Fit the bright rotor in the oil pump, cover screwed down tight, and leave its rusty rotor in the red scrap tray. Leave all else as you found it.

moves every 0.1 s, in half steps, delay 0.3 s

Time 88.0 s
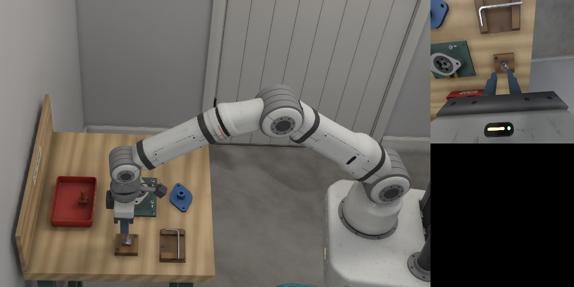C545 R468840513499600500505500400024e552745526

hold
hold
R498512500
R496524498
R498534498
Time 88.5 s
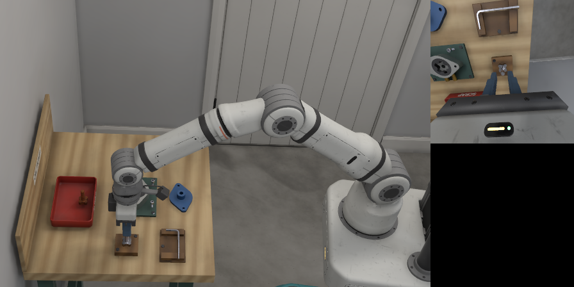C545 R469841512500600500505500400024e553744525

R500534498
R502526500
R500518500
hold
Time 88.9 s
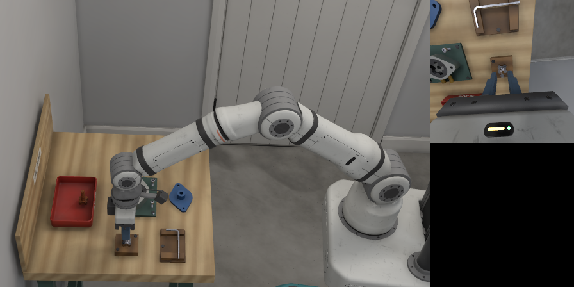C545 R469845512500600500505500400024e551746525

hold
R500498500500500500476
hold
hold
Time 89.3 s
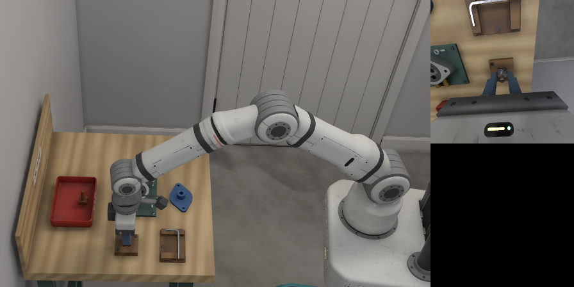C545 R469849512500600500505500400024e550748525

hold
R502500500
hold
hold
